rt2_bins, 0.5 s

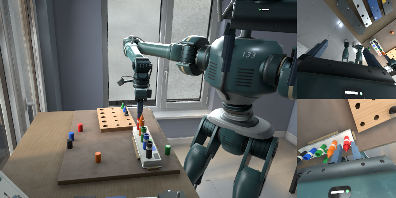R 324 -274 121, 1 0 -100, -66 -75 -1, 28. L 508 225 424, 0 0 -100, 0 -100 0, 110. Base. Camera 950 371 509, -68 -65 -34, -70 71 4

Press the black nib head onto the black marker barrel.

0 128 126 147 128 128 128 173 128 128 128 128 128 128 0 128 128 128
